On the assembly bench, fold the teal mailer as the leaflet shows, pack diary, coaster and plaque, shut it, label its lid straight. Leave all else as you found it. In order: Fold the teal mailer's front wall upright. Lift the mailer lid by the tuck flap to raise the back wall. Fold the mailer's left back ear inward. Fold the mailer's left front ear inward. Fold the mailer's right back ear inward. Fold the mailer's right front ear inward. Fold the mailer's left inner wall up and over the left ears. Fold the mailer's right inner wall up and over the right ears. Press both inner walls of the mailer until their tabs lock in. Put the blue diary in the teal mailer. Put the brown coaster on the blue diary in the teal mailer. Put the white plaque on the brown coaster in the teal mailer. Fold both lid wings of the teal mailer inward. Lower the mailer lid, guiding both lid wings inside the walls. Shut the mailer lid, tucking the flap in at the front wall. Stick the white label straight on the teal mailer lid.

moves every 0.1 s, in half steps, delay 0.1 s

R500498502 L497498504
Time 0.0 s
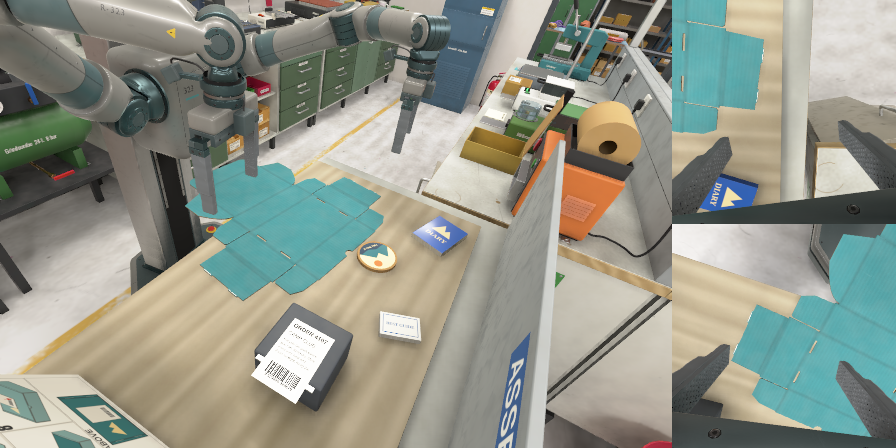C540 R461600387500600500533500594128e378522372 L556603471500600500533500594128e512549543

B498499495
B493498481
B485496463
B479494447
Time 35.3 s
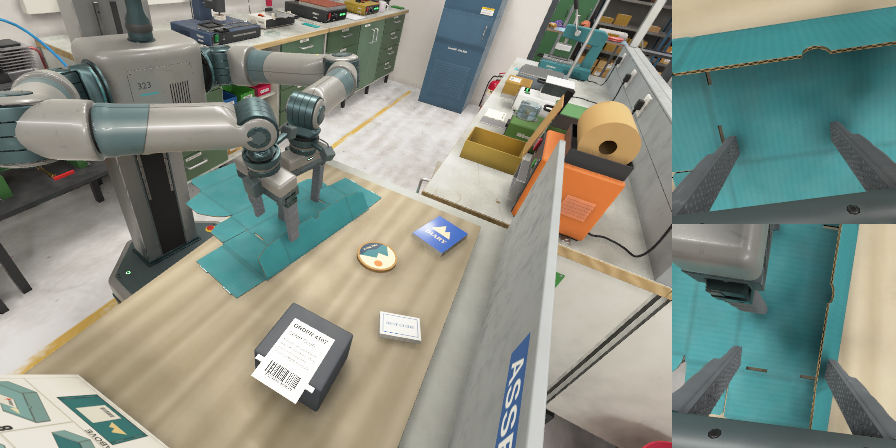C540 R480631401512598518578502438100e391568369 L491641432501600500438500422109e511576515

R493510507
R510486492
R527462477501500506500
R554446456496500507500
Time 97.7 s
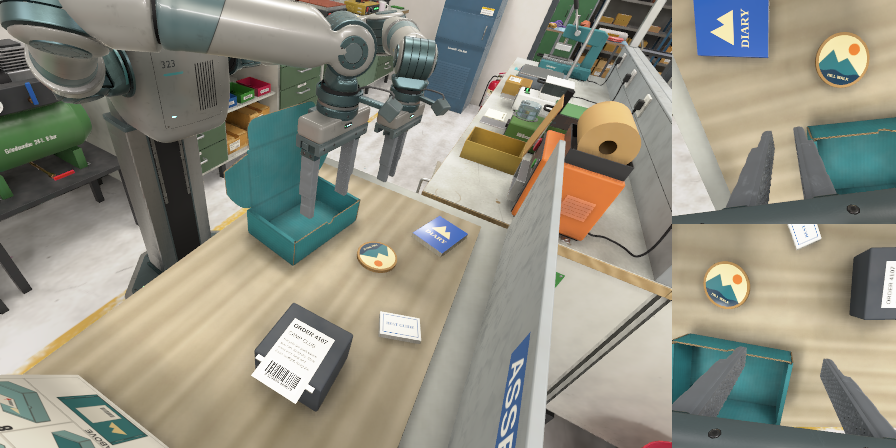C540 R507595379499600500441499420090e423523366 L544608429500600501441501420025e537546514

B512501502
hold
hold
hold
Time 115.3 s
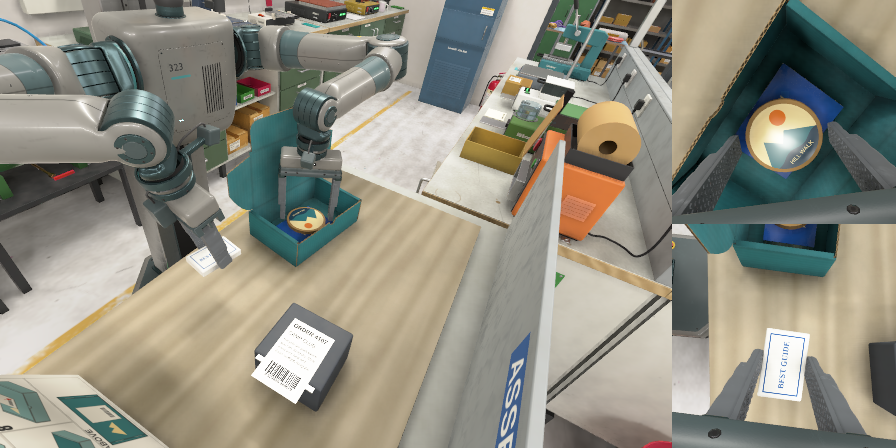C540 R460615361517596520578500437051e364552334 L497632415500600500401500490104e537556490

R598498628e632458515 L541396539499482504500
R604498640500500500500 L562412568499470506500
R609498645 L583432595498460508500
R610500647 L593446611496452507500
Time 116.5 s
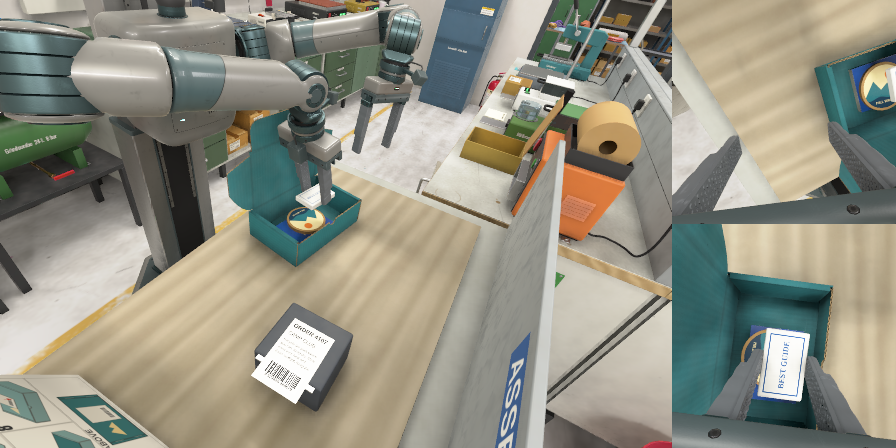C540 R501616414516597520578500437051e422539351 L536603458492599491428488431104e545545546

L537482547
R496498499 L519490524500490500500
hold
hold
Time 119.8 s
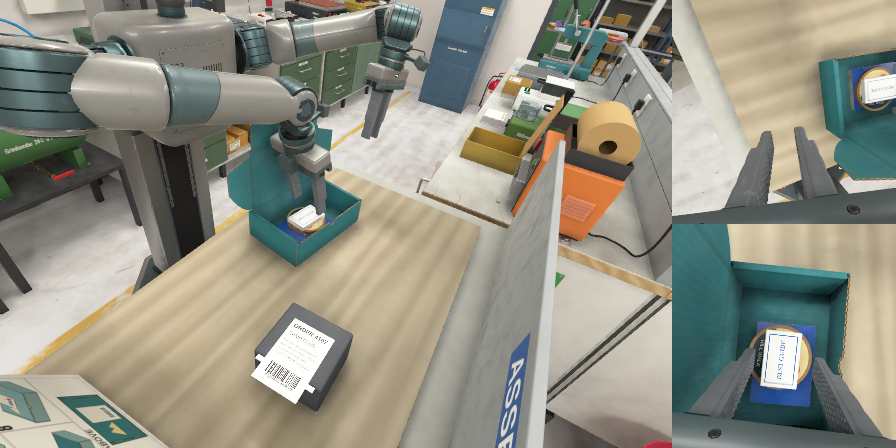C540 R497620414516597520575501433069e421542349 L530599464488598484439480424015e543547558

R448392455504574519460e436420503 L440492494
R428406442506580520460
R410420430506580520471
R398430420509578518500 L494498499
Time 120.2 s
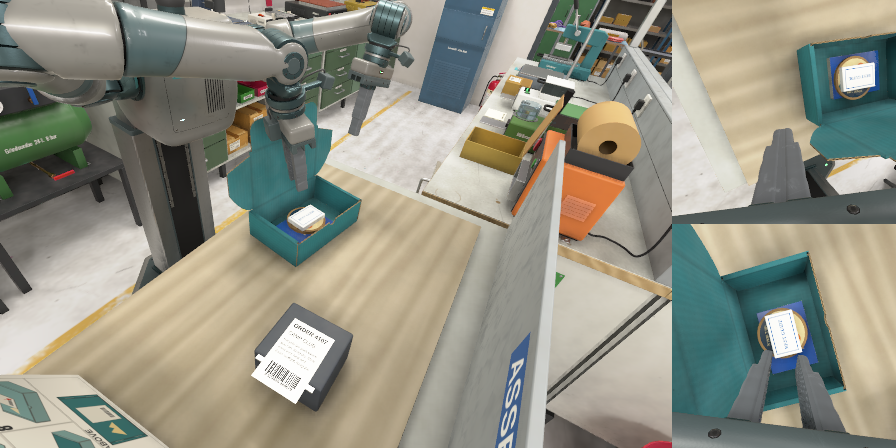C540 R489604407514598516543508410014e412529350 L521599463484597480440474424000e543546560

R389442414509576516500
R387450413511576515500e363492472
R389462416513576515500e364500476
R396476421516578513500
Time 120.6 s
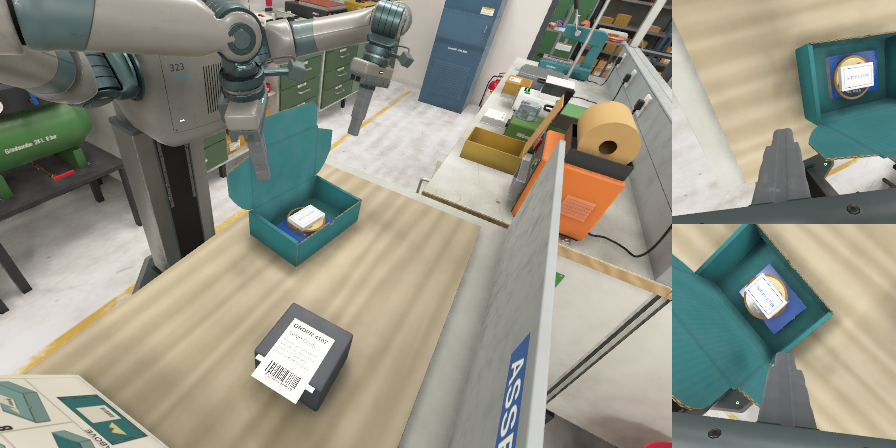C540 R472594394513598515501515401000e391525345 L521599463484597480440474425000e543546560

R413498435516580511500
R433520449516578511500
R454534466514570509500
R468536477513558507500
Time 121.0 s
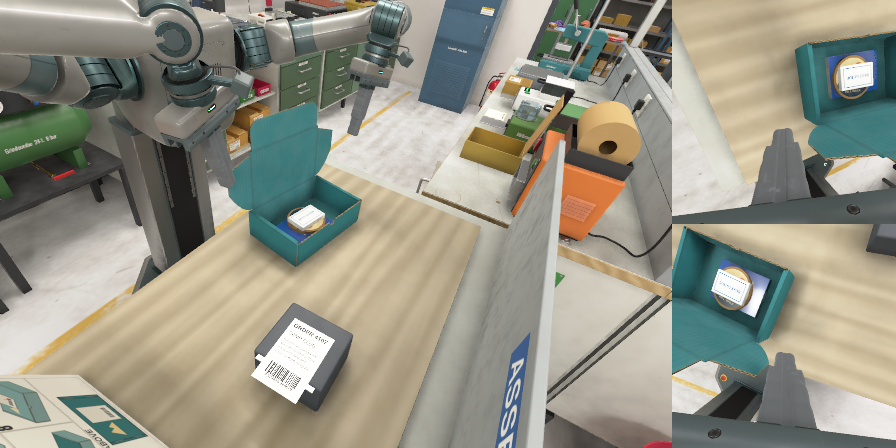C540 R459594383514597519458523412000e371527342 L521598463484597480440474425000e543546560

R482524488509538504500
hold
R496504499
R498500502
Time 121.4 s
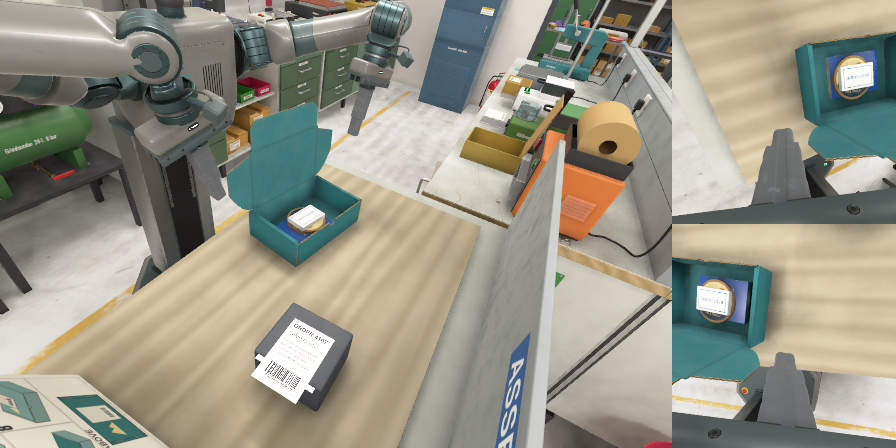C540 R456598381516596521440526424000e364531340 L521599463484597480440474425000e543546560

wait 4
R500498502 L500498502
hold
hold
R488498528e503488505 L470498508500498500500
R477498550500498500500 L441498510
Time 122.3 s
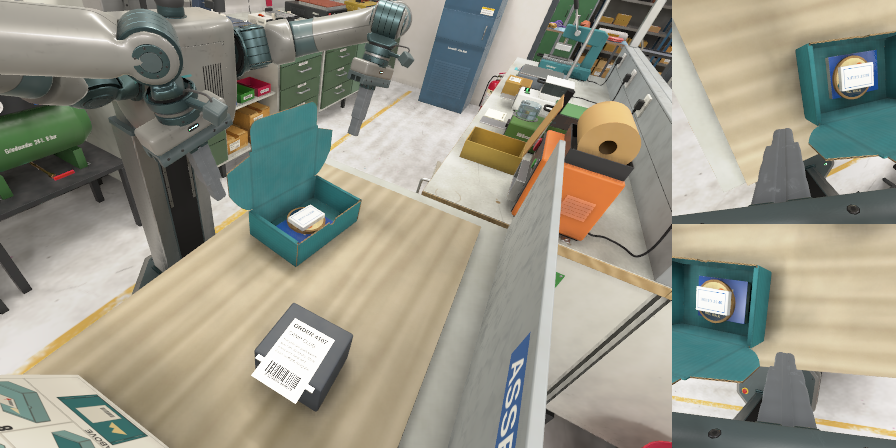C540 R456598381516596521440526424000e364531340 L521599463484597480440474425000e543546560

R476498567 L423498507
R482498566 L427498499
R497498555 L445500489
R510500539500500500500 L465500481
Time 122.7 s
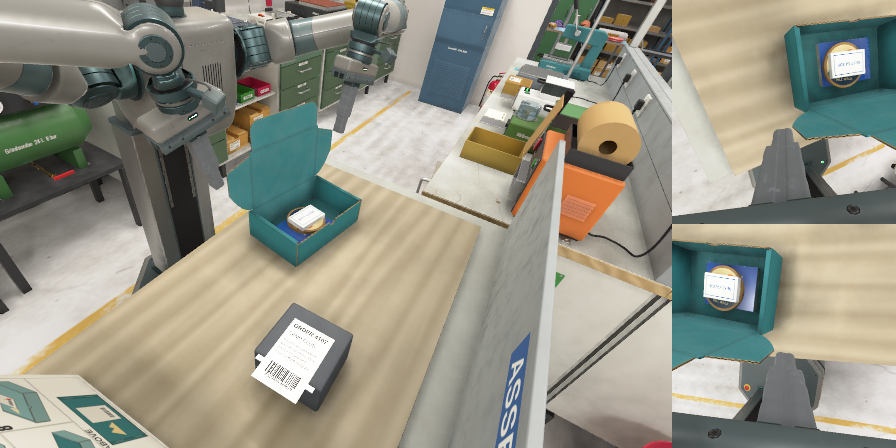C540 R453598391516597520441526424000e365529341 L510598463485597480440474424000e542544559

R518500520 L486500481
R519500506 L500500482
R524500495 L510500480
R531502490 L517502475
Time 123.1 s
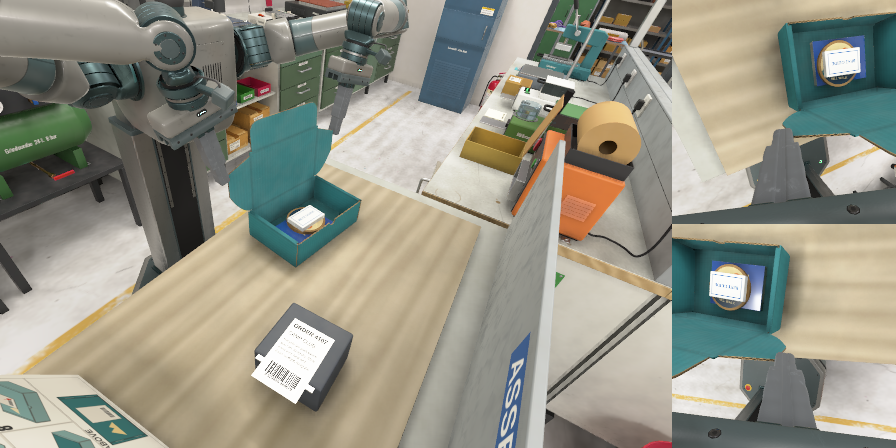C540 R455598393516597520440525424000e369527342 L508599461485597480440475424000e543543555

R540502486 L523502466
R548502487e540498502 L527502457
R560502494e554490507 L524502444
R569502504 L516502432
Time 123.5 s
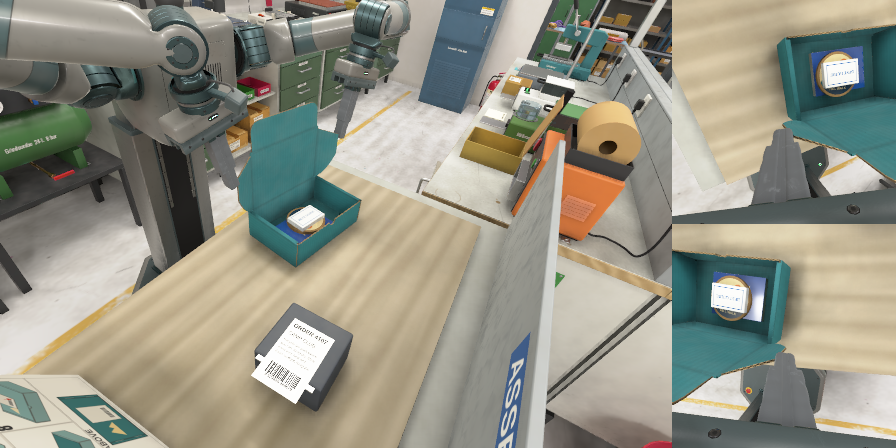C540 R461598390516597520440525424000e373527342 L512599456484597480440475424000e544543551

R571502521 L499502426
R568500537 L482500427e500488420
R557500549 L469500434e497484426
R546500554 L460498445
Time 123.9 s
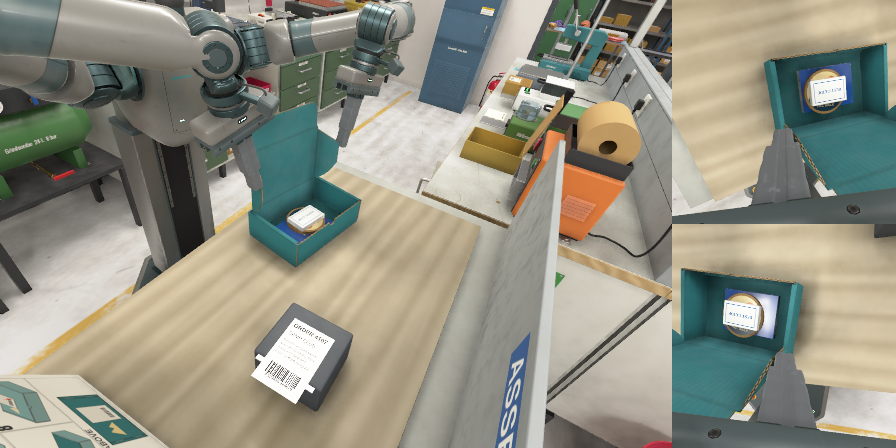C540 R472599393516597520440526424000e383524344 L512599444484597480440475424000e544543541

R530500545 L465498462
R513498525 L479498481
R495498497 L503498507
R475496472500498500500 L520496531500502500500
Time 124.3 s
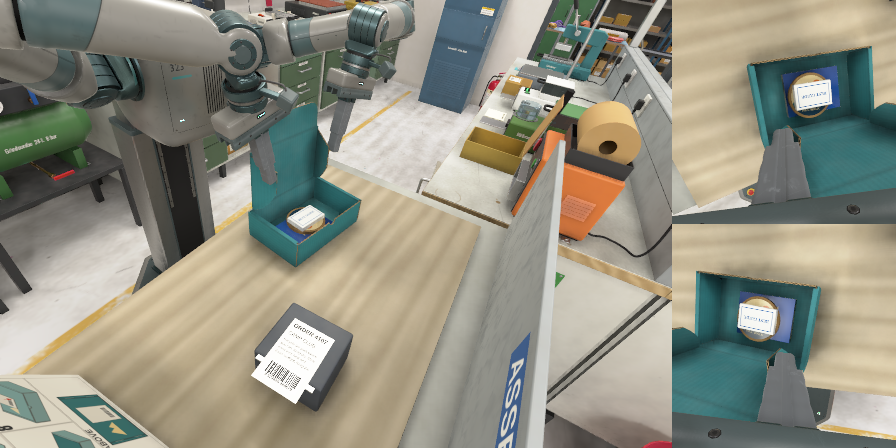C540 R477599399516597520440526424000e391521347 L508599438484597480440475424000e544540533

R450496455492488500500 L533496560502512492500
R427494448484476501500e438508485 L532494582503524484500
R412490470478466499500e438498493 L510490592506534479500
R409484497475460501500e450484504 L482484588507538475500
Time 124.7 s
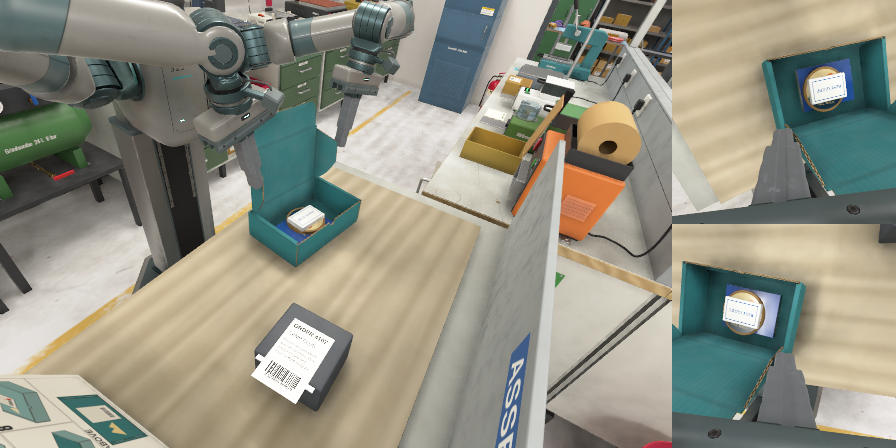C540 R470598392514598517446522419000e385523345 L513598447487598482434478428000e544541539

R420486530473458503500 L453486570507540475500
R440492551473458503540 L435492546507542475540
R471498572473460503540 L424498513509542475540
R498500581475462503540 L424500484509540475540
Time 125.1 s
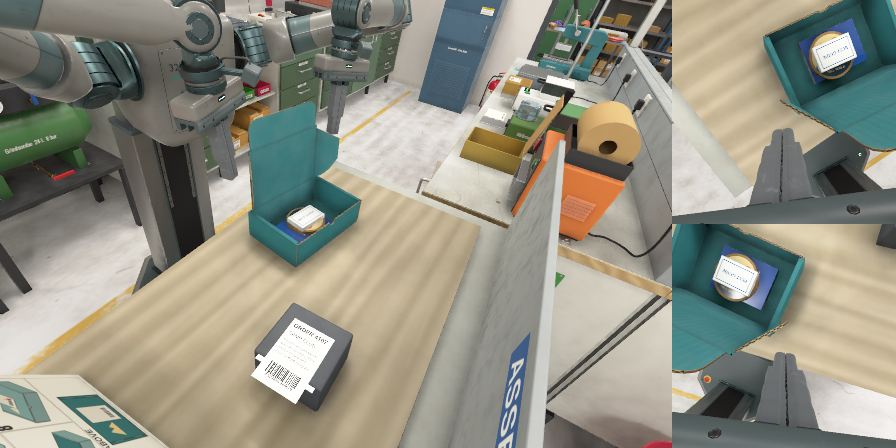C540 R458596396512599505466509406016e379519346 L506597458498599487417491445016e542537544

R507500563481472502516 L441500478508528483516
R506500538 L464500484
L485498495
hold
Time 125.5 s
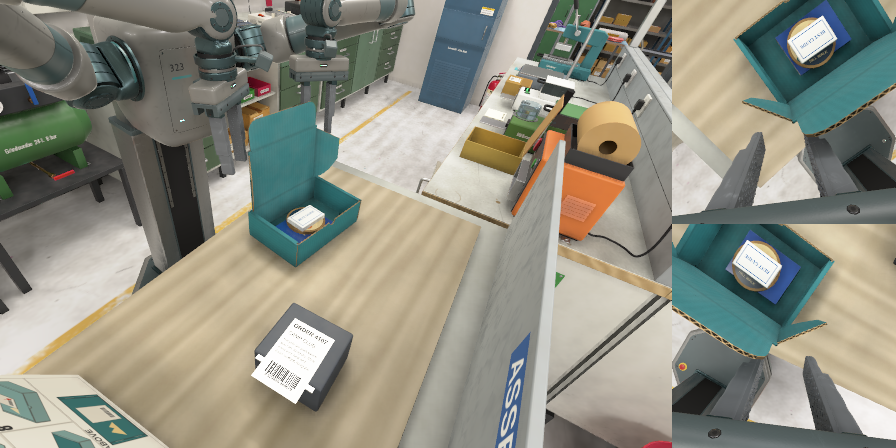C540 R458597405510599497480499402047e389512352 L497597455505599491410501457047e540532532

hold
hold
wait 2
R512498513 L491498484500500498500e495490476
R526498522498500500500 L485498466501502496500e491484455
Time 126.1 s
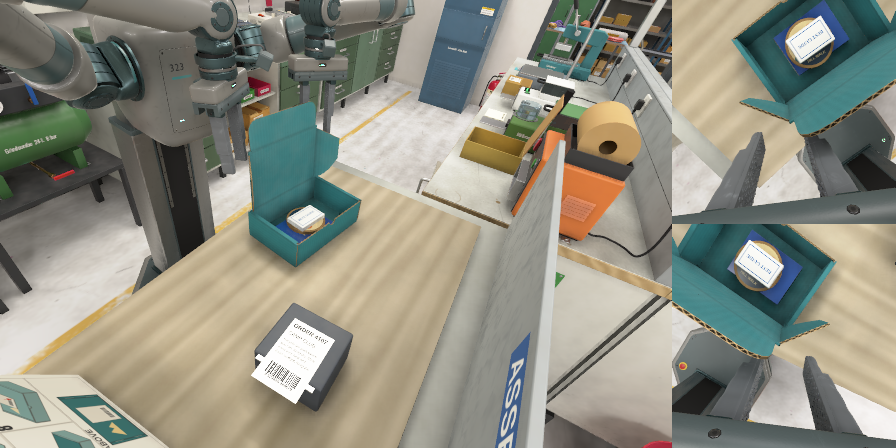C540 R458597405510599497481499402047e390512353 L497597455505599491409501458047e540531531

R537498528 L483498456
R540498525 L485498454
R537498518 L492500460500500502500
R534498511504500499500e527502508 L497500463497500505500
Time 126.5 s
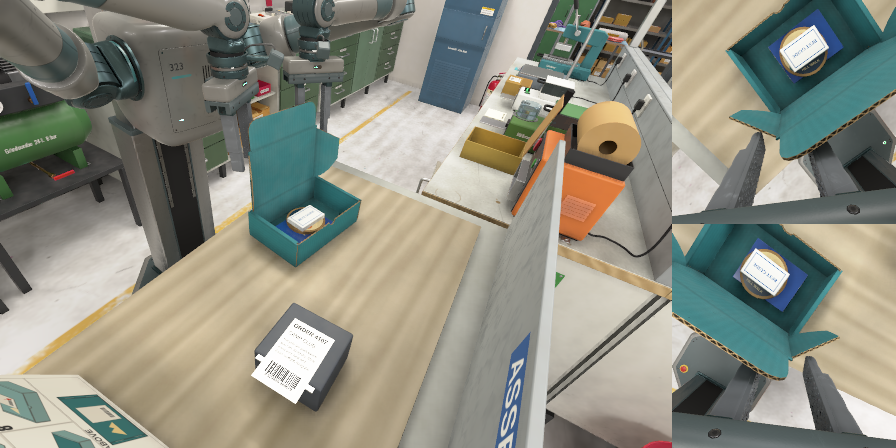C540 R463597409510599496481498402047e396510355 L495597449507599491409503458047e539529524

R535500499511500496500 L509502467494500511500
R539504488519502496500 L521504468490500516500
R548510475526504493500 L536510465489496522500
R556518467532506492500 L545518458486494528500
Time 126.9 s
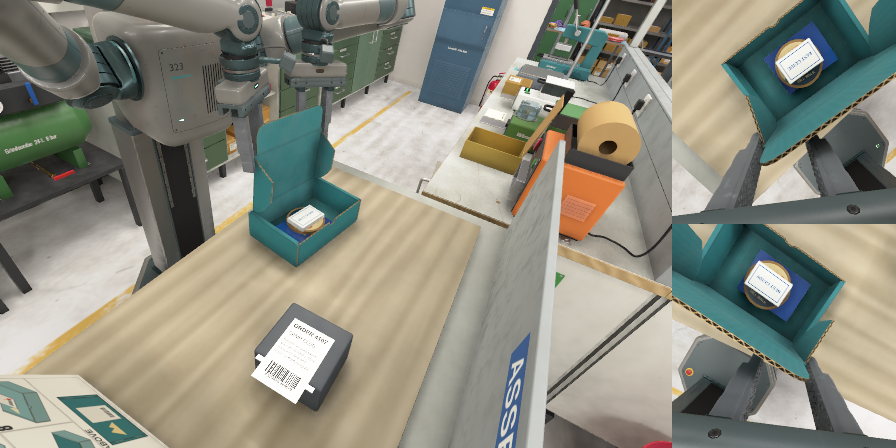C540 R468597409510599500480502402048e399511355 L496597443503599490409498458048e539531522

R559528463534508493500 L550528455485492532500
R557536463534510493500 L550536455485490532500
R552542466534514495500 L545542458487486532500
R547548469532516494500 L543548462488482530500
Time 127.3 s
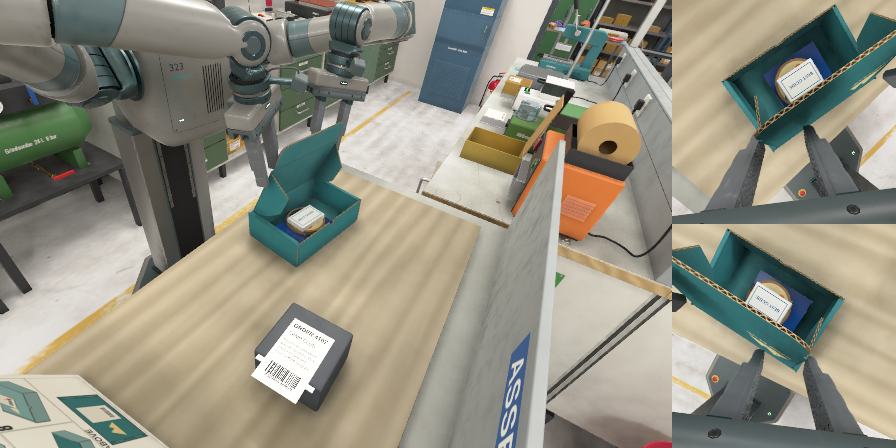C540 R477600403513598516476519405048e397522348 L504601437488598483413482455047e544542526

R543554472529520496500 L537554467490480529500
R538560475527522497500e499564473 L533560470490476527500
R533566480525526499500 L528566475493474523500
R526566485522528501500 L522566480496472522500e509556514
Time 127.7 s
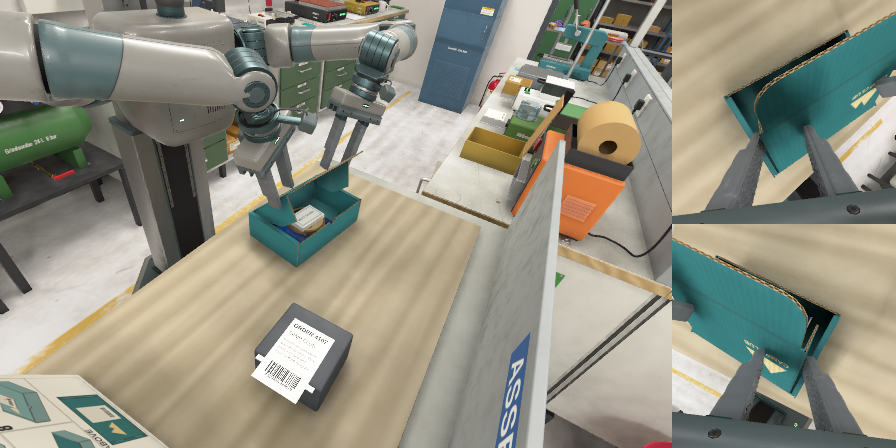C540 R484608398517594530467534412047e396534342 L510608431475594476422466448047e547553529

R518558490518524502500 L515558487498476518500
R509544494514518501500 L508544491500482512500
R499524494 L506524501
R492506490502504498500 L506506511500496500500
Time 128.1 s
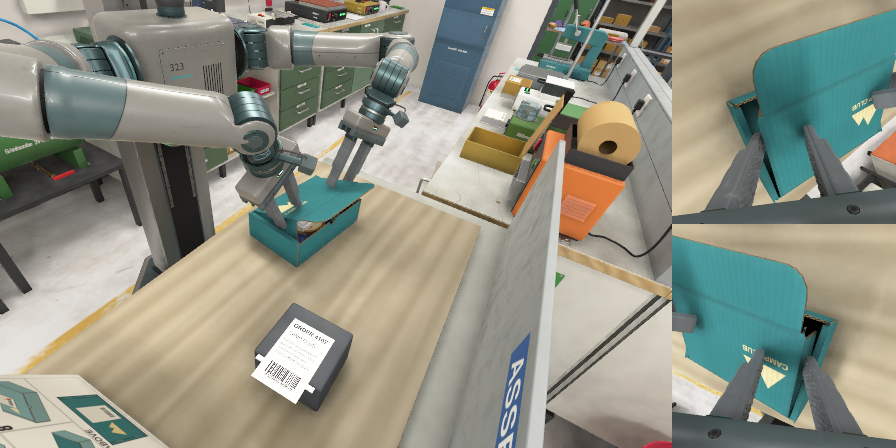C540 R488618395521590537456543421047e396541340 L514618428468590471434457439047e548561532

R482480490495492497500 L506480522499508494500
R473456492488482498500 L504456529500518488500
R465434501482474498500 L493436533502526482500
R459424512476472499500 L480426537505528476500
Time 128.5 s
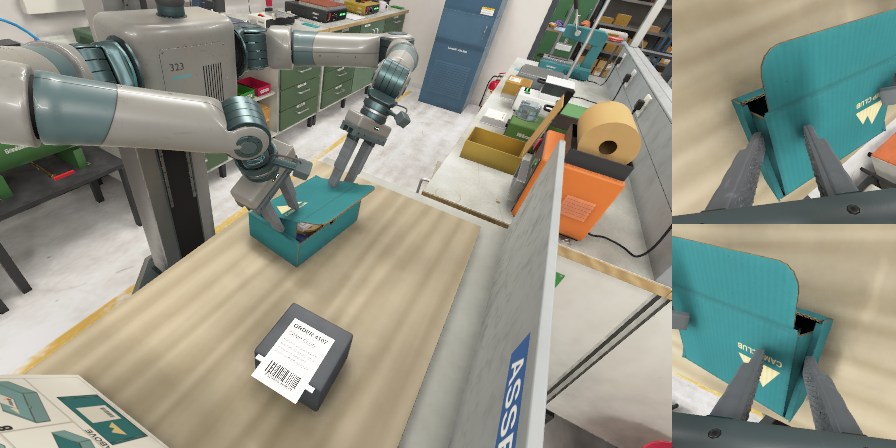C540 R486617394521591537457542420047e393541339 L515617430469591471432458440047e548560534

R450422524471472500500 L464422544506528473500
R444426533471474500500 L455426548508526471500
R456446528477482501500 L464446537506518479500
R472470517 L477470522
